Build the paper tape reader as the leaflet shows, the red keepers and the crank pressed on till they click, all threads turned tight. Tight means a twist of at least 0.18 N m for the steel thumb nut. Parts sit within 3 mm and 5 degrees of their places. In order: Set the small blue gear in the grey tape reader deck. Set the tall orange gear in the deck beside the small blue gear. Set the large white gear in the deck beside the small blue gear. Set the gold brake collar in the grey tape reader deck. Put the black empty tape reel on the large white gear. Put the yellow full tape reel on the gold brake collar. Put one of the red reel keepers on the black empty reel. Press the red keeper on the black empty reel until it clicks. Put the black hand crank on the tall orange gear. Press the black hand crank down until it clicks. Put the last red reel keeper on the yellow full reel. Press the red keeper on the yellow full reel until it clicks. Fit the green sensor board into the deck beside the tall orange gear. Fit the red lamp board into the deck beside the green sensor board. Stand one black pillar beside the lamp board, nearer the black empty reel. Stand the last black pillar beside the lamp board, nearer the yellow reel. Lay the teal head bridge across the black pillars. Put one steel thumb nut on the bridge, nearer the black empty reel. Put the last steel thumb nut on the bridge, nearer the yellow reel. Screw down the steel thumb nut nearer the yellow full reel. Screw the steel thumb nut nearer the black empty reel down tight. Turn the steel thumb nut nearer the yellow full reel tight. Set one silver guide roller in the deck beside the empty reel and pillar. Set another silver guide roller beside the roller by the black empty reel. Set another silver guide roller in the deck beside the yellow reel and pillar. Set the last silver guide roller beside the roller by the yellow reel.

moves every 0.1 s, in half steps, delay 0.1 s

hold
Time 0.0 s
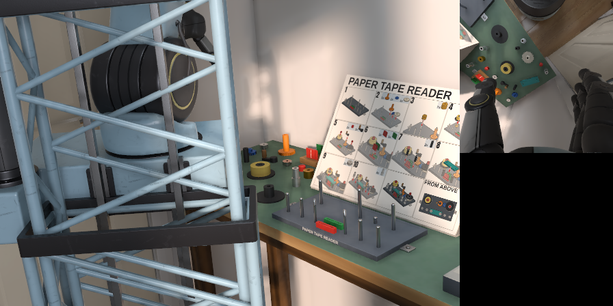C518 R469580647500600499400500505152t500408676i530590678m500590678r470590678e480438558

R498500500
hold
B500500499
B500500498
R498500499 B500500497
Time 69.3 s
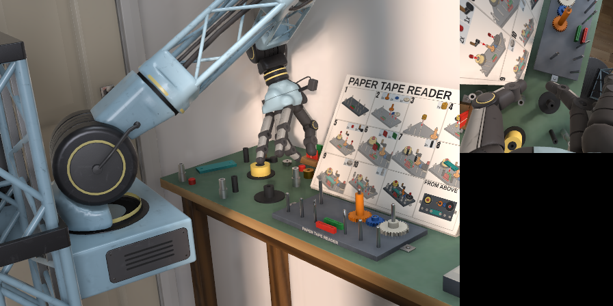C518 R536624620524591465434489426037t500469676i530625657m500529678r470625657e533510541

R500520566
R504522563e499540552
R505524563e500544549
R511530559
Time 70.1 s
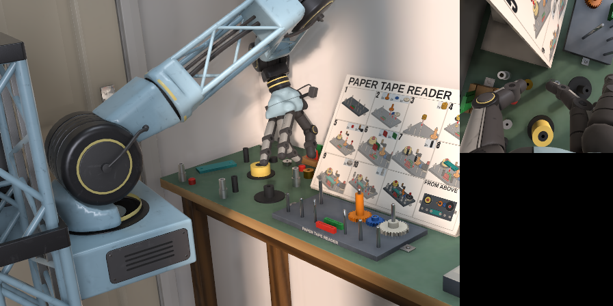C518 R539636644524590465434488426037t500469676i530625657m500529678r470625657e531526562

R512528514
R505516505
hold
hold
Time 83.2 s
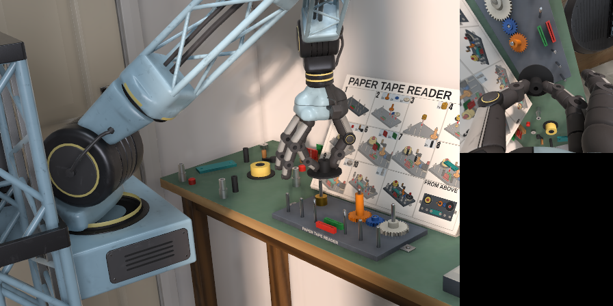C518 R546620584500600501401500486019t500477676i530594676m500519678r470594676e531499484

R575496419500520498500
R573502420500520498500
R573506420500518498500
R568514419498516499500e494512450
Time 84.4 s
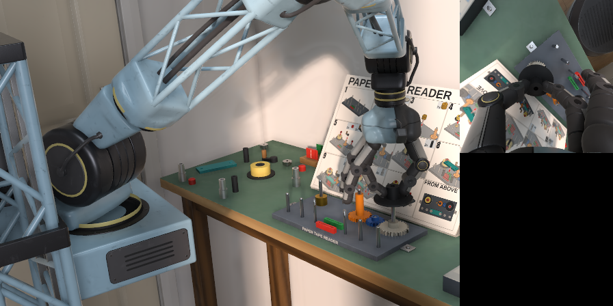C518 R573625551501600500400501508019t500477676i530594676m500519678r470594676e527502461

R500504500499500502500
R500508500
R502512501
R500512502500500502500
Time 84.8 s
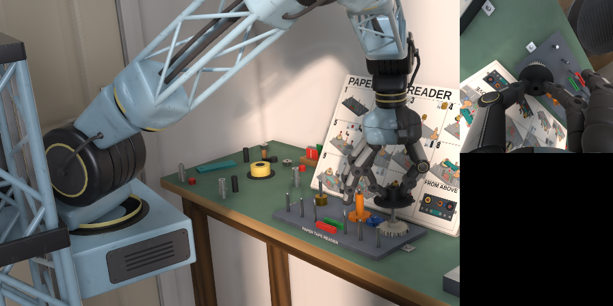C518 R573626551500600499400500508019t500477676i530594676m500519678r470594676e527503461

R500510500
R500510498
R500516500
R500526500
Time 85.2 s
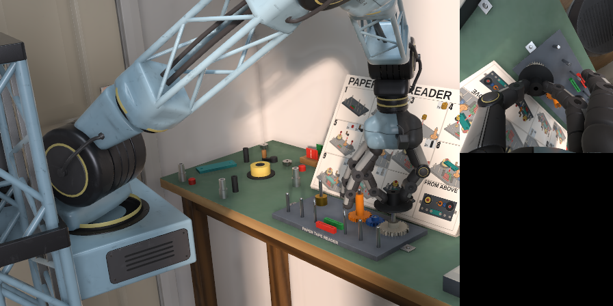C518 R573629551499600499400499508019t500477676i530594676m500519678r470594676e529505461

R500536500
R500538500e517522502
R498530500
R500518498
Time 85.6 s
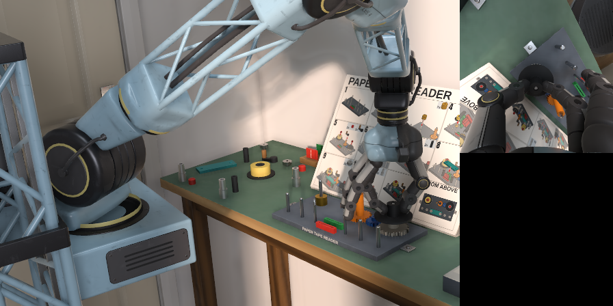C518 R573636551499600499400499508019t500477676i530594676m500519678r470594676e532508462

R500506500
hold
R500500500
hold
Rt500507498m500489497
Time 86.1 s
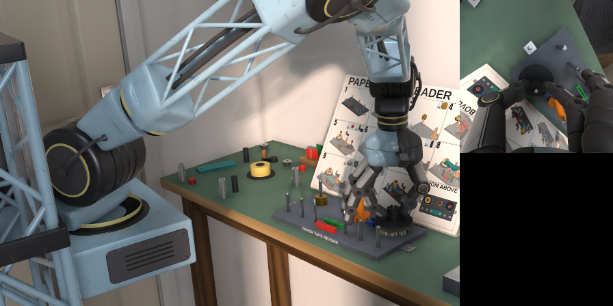C518 R573638551499600499400499508019t500477676i530594676m500519678r470594676e533509462

Rt500502499m500496499
Rt500499500m500501500
hold
Rt500499500
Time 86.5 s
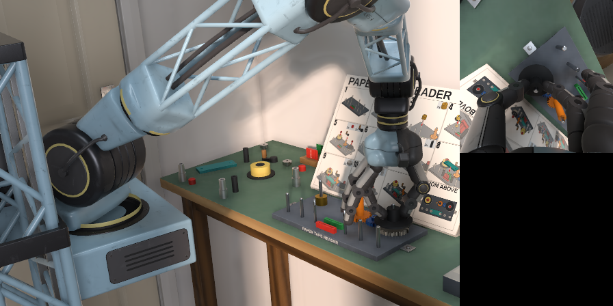C518 R573637551499600499400499508022t500476676i530594676m500521678r470594676e532509462

Rt500499500m500501500
Rt500497500i500504498m500504500r500504498
Rt500493500i500512494m500508500r500512494
Ri500516491m500507500r500516491
Rt500496500i500521488m500504500r500520488
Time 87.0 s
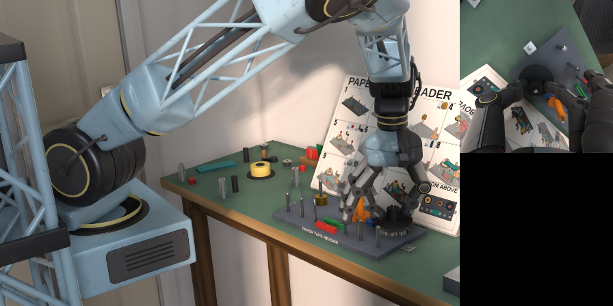C518 R573638551499600499400499508031t500472676i530601673m500526678r470601673e532509462

Ri500515491
Ri500511492r500510494
Ri500507494r500507495
Ri500506495r500507495
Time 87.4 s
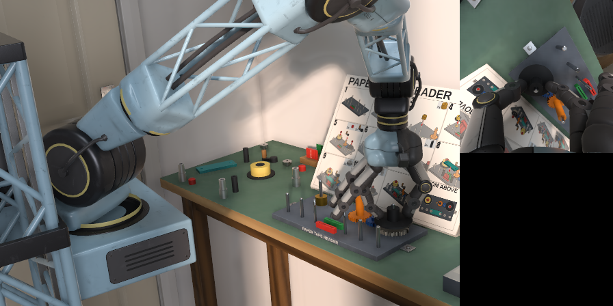C518 R573638551499600499400499508036t500469676i530619662m500529678r470619662e532509462

hold
Ri500502498
Rr500501499
R499496502t500499500m500502500
R498472509t500495500m500505500
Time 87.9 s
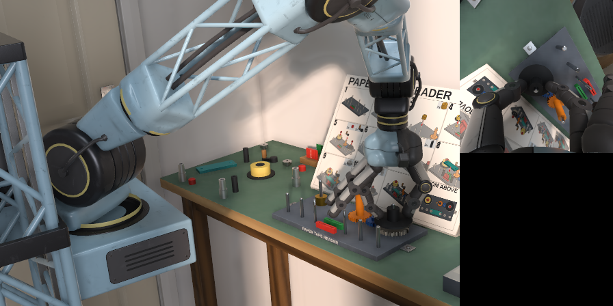C518 R573638551499600499400499508036t500469676i530624657m500529678r470624657e532509462

R493446520t500492500m500508500
R479436549500502500500t500489500m500510500e488470526
R466446579500504500500t500490500m500510500e498474548
R457464598500506500500e506480566
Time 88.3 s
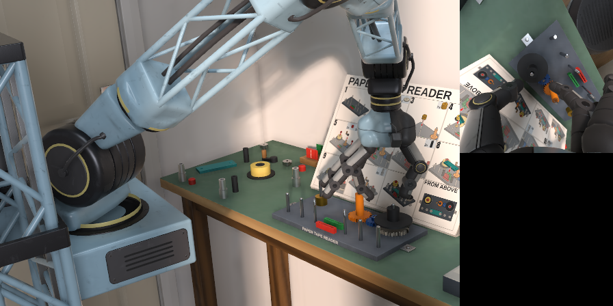C518 R570627558499600500400499509053t500461676i530624657m500537678r470625657e530505464

R449476601500506500500e511484576
R445488602500504500500e513490577
R445494602500504500500e514494581
R441500602500504500500t500499500e514500581
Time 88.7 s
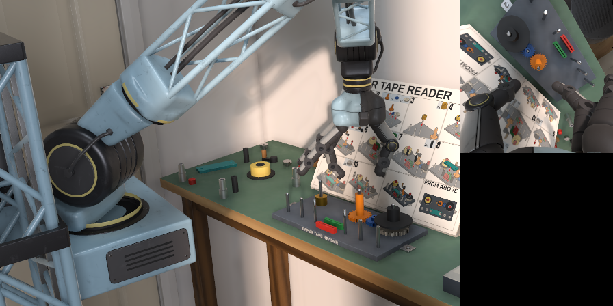C518 R560623579499600499401499513063t500456676i530624657m500542678r470625657e532501479

R441504600502506500500
R441508600502506500500
R441508600
R441512600500504500500e510514588
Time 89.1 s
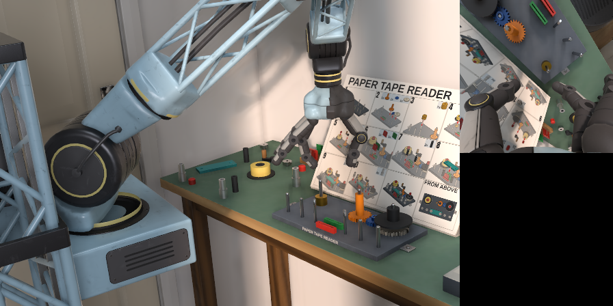C518 R548624600500600499401500517063t500456676i530624657m500542678r470625657e534501497

R440514598502506500500e509520586
R440516598502506500500
R440516598502504500500
R438518596500504502500
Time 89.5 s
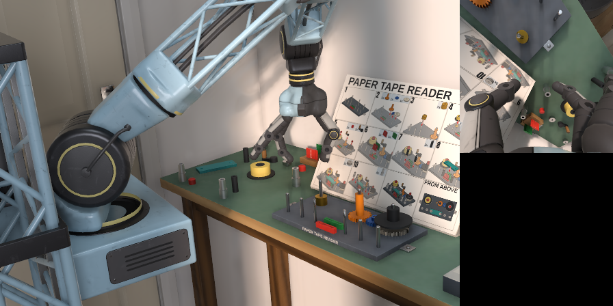C518 R536627620500600499402500521063t500456676i530624657m500542678r470625657e535504516

R438520596502504501500e496526592
R438520596502504500500e492528593
R437520594e489530594
R437522594e484532593
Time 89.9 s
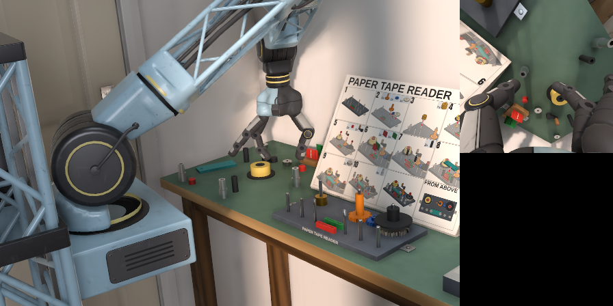C518 R523631640500600499403500524063t500456676i530624657m500542678r470625657e534509536

R438524590e483534587
R448526573
R461524551
R481516523
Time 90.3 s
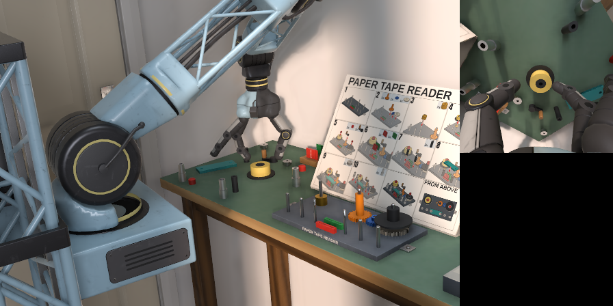C518 R512636657500600499403500524063t500456676i530624657m500542678r470625657e530516554

R494506508
hold
hold
R500516500
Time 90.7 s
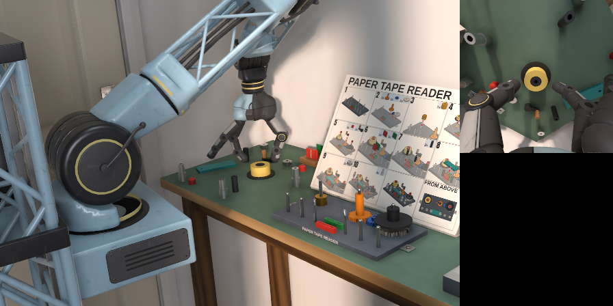C518 R510638659500600500403500524063t500456676i530624657m500542678r470625657e529517558

R500532502
R500540502
R502532500
R501516498
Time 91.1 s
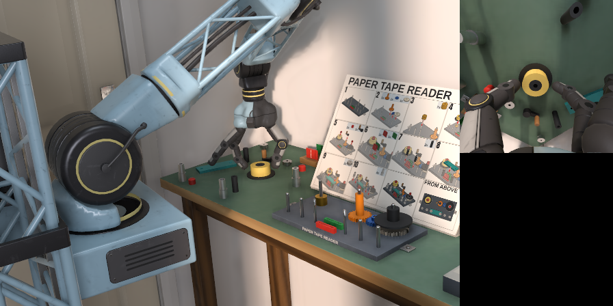C518 R510644659500600500403500524063t500456676i530624657m500542678r470625657e529520560

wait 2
Rt500502500m500498500
Rt500505500m500495500
hold
Rt500505500m500495500
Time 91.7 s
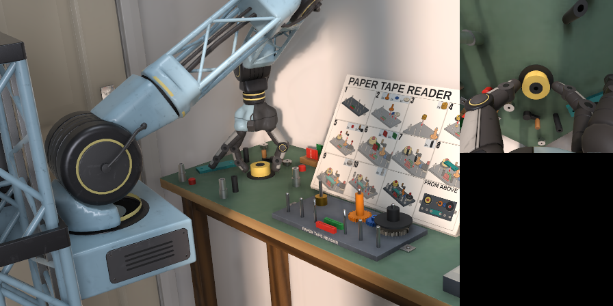C518 R510645659500600500403500524061t500457676i530624657m500541678r470625657e530521560

Rt500505500m500495500
Rt500502500m500497499
Rt500505499i500497503m500492498r500496503
Rt500509498i500494505m500486497r500493506
Rt500510498i500493506m500485497r500493506
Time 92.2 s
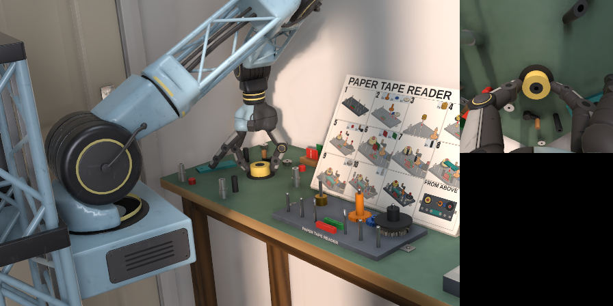C518 R510645659500600500403500524050t500462676i530624657m500535678r470624658e530521560

Rt500511498i500492506m500486497r500492506
Ri500492506m500486497r500492506
Ri500492506r500492506
Ri500492505r500492505
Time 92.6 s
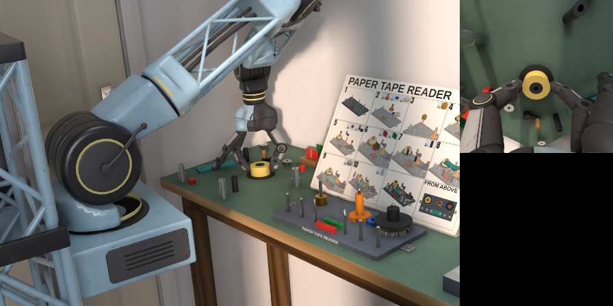C518 R510645659500600500403500524047t500463676i530615664m500533678r470614665e530521560

R500496498t500509498i500492505m500487497r500492505
R506478490t500508498i500492505m500488497r500492505e504490483
R513458478i500492505r500492505e506476466
R528442454i500492504r500493504e508460440
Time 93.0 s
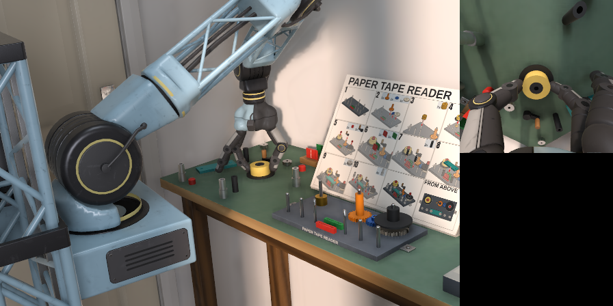C518 R511644658500600500403500524047t500463676i530606671m500534678r470605671e530520559

R539438432i500493504r500496502e507450422
R547444416500502500500i500494503e510450409
R549452409e509454405
R549462407r500498500e507458403
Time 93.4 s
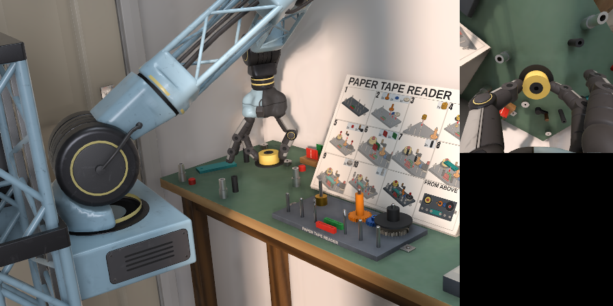C518 R518632646500600501403500524047t500463676i530597675m500534678r470599675e532511544

R550468403498502500500e503464404
R551474400i500499500r500497501
R551480399
R549486399500502502500
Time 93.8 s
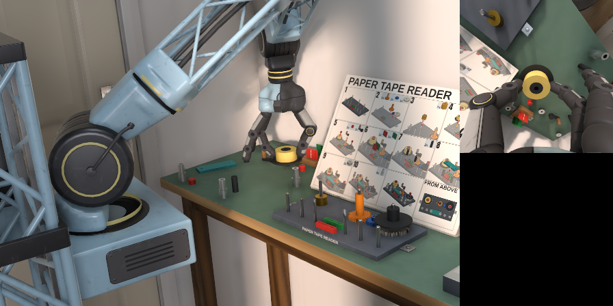C518 R528625626500600501403500525047t500463676i530595676m500534678r470596675e532503524

R547490399e497480406
R546494398498502500500e495484408
R541498403498502500500e491486416
R530508422e493492438
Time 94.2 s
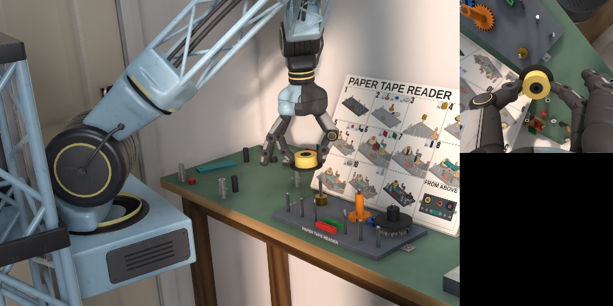C518 R538623606500600501403499526047t500463676i530594676m500534678r470595676e531498505

R517514446e496498460
R508512473e500500484
Re501500496
hold
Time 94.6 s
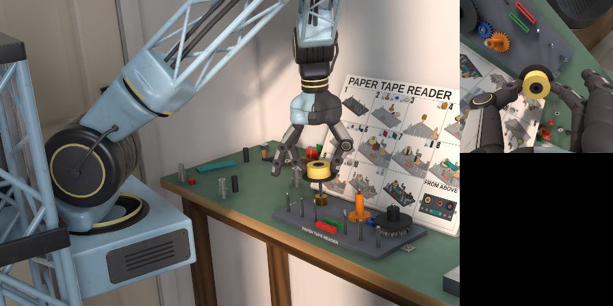C518 R542625593499600501404499527047t500463676i530594676m500534678r470595676e530497495

hold
R500502502
R501506504498500500500
R503510503
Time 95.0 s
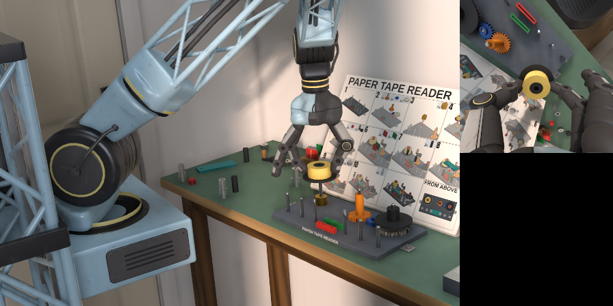C518 R542625593499600501404499527047t500463676i530594676m500534678r470595676e530497495

R500512502
R500512498
R498512499
R500516500
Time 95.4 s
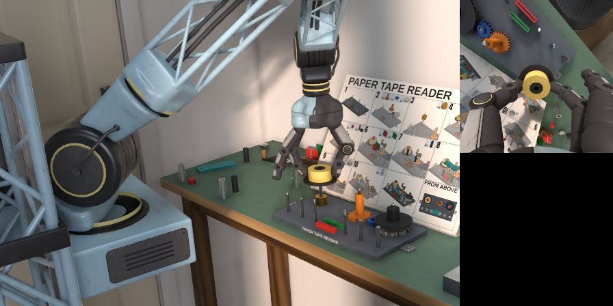C518 R542628594499600500404499527047t500463676i530594676m500534678r470595676e532498497

R500524500
R500534500
R500538500
R500530500
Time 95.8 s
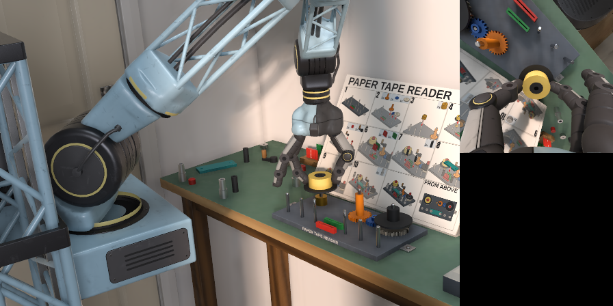C518 R542633594499600500404499527047t500463676i530594676m500534678r470595676e533500498

R500518500
hold
hold
R500500500
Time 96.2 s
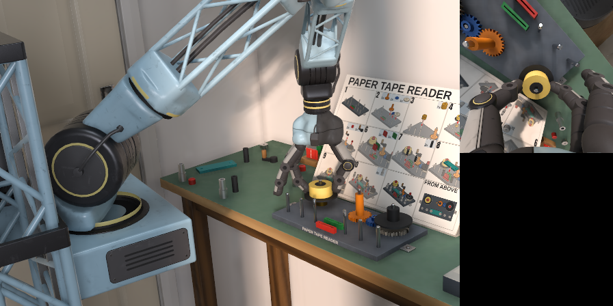C518 R542637594499600500404499527047t500463676i530594676m500534678r470595676e535502500

hold
Rt500506499m500491498
Rt500502500m500497500
Rt500499500m500501500
hold
Rt500499500m500501500
Rt500499500
Rt500497500m500503500
Rt500492500i500510495m500507500r500510495
Ri500519489r500519489
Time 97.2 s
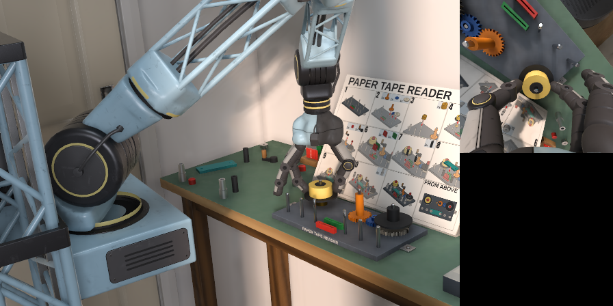C518 R542637594499600500404499527053t500461676i530595676m500537678r470595676e535502500

Rt500496500i500520488r500520488
Ri500519487r500518488
Ri500513490r500512491
Rr500508493
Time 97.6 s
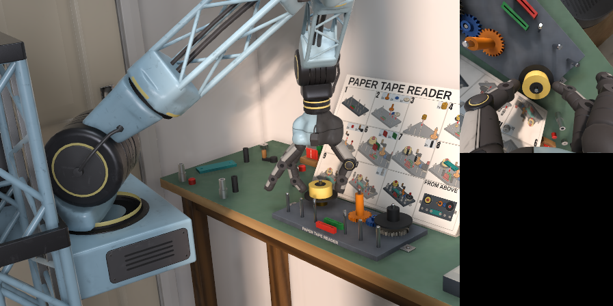C518 R542637594499600500404499527064t500455676i530617663m500542678r470619662e535502500

Ri500505496
Rr500505496
Rr500505496
hold
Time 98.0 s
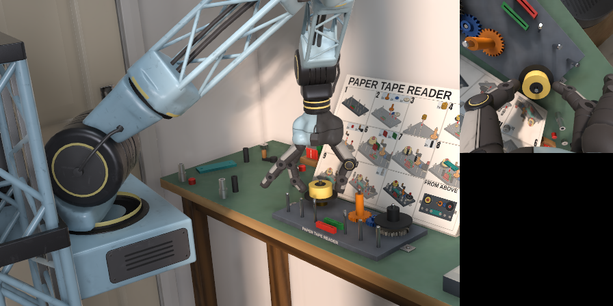C518 R542637594499600500404499527064t500455676i530624657m500542678r470620661e535502500

R500496500r500503497e502504493
R500480500
R499462502
R487452516
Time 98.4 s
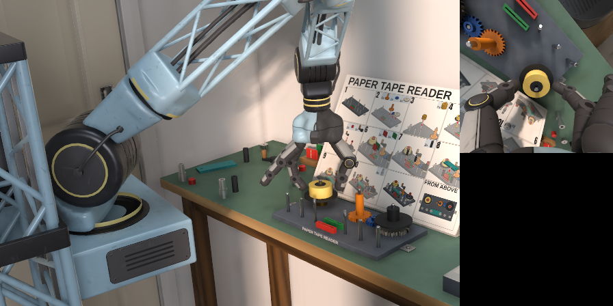C518 R542635594499600500404499527064t500455676i530624657m500542678r470624657e535502499

R480458526
R483474523
hold
hold
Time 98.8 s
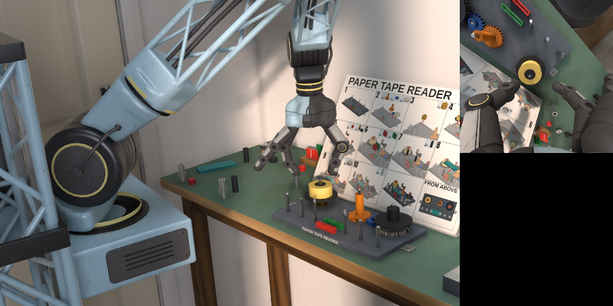C518 R539627598499600500404500527064t500455676i530624657m500542678r470625657e531498500

R500500500
hold
Rt500493503m500507502
Rt500477505m500523504
Rt500462503m500537502
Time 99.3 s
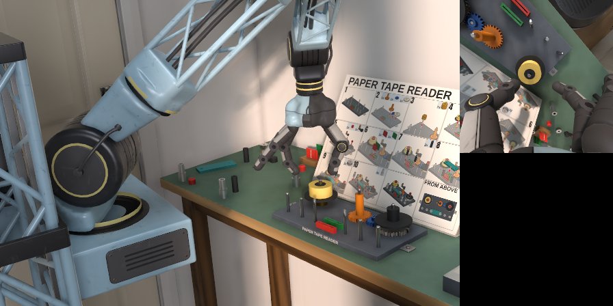C518 R539627598499600500404499527066t500454676i530624657m500544679r470625657e531498500

Rt500460498m500539498
Rm500527496
Rt500483495
hold
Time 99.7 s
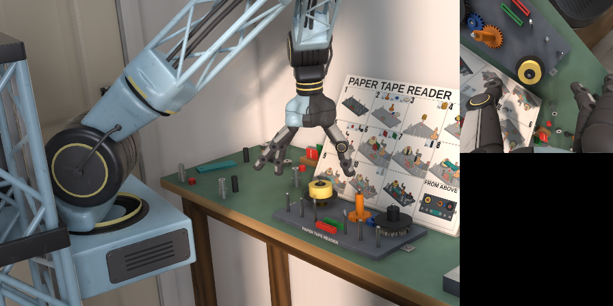C518 R539627598499600500404499527148t500414679i530624657m500585680r470625657e531498500

Rt500496498m500502499
R498500500t500500499m500499499
R493500504t500505500m500495500
R486500510t500508500m500492500
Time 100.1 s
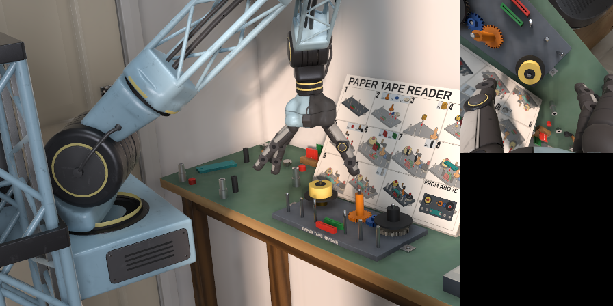C518 R539627598499600500404499527152t500408676i530624657m500590678r470625657e531498500

R479502516t500510500m500491500
R476504518t500511500m500490500
R472504519t500509500m500490500e503504520
R470504522t500507500m500489500
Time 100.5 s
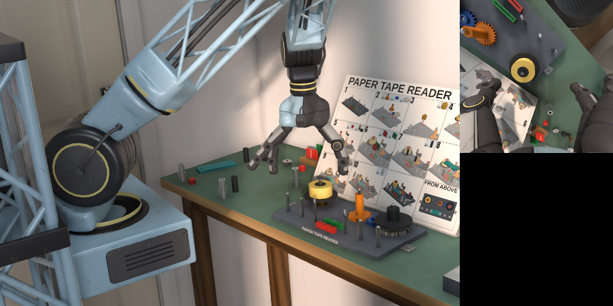C518 R535628601499600500404499527137t500419676i530624657m500579678r470625657e531497503

R469504522t500506499m500489499
R467506525t500506499m500489499
R465506525t500507500m500489500
R465506525t500508500m500489501
